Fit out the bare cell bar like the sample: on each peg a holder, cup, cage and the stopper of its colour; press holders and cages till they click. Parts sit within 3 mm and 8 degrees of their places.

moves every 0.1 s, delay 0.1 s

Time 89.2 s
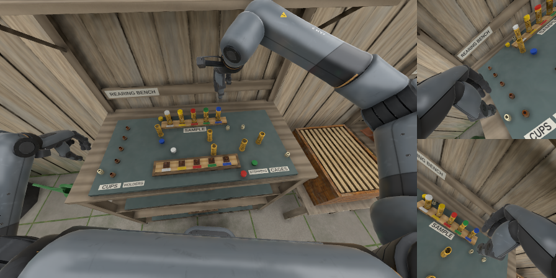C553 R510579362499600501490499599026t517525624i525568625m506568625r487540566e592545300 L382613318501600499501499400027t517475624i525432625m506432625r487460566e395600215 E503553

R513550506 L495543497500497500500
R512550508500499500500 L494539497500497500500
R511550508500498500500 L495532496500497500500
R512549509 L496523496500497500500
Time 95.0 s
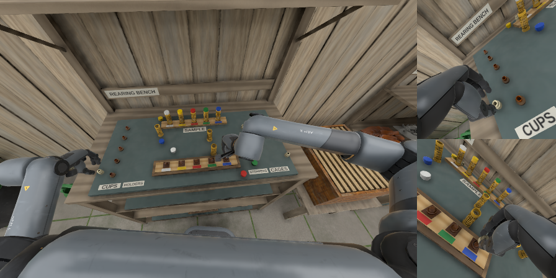C553 R519632329499600500482500598008t517534624i524557625m506559624r486543556e609567281 L378637315500600500509500400027t517475624i525432625m506432625r487460566e405605208 E503553

R501508499 L501517500
R501507500 L501515500
R500506500 L500511500
R500504500 L500506500
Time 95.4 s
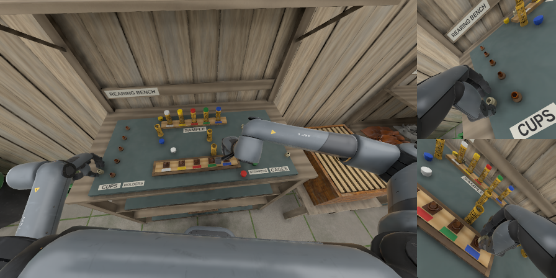C553 R519636329499600500482500598008t517534624i524557625m506559624r486543556e609569280 L378644315501600500509499400027t517475624i525432625m506432625r487460566e407606208 E503553

R500503500 L500503500
hold
Rt502511497
Rt502512497i499494498m500495499
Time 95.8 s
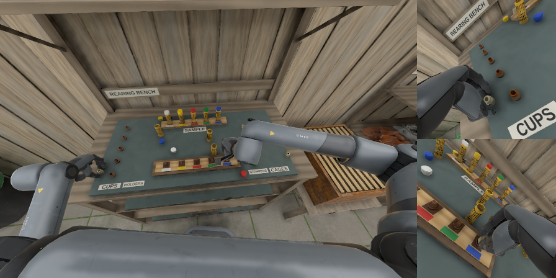C553 R519637329499600500482500598007t517534624i524557625m506559624r486543556e609569281 L378646315501600500509500400027t517475624i525432625m506432625r487460566e407606208 E503553

R500503500500499500500t503519494i499490496m500492497r500499501
R500506500500497500500t504527489i499485494m500487494
R501511500500494500500t504528487i499484493
R501517500499492500500m500486493
